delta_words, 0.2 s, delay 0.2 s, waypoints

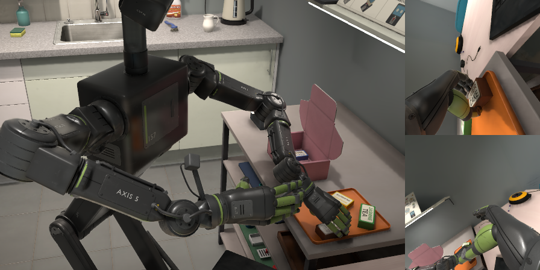R 151 529 740, 49 22 84, 87 -21 -45, 96, tips 15 -12 123, 21 106 124, 4 106 125, -13 107 122, -28 104 102. L 405 869 998, 59 79 17, -39 10 92, 45, tips 15 -16 124, 21 -75 126, 4 -76 125, -12 -70 122, -27 -72 109. Base. Camera 897, 1 49 87, 100 -2 0

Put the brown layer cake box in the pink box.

R right 0 tipaway 0 L up 11 away 1 tipaway 0 close 15t500492499i500505499m500503499r500499500l500500500 B500500499
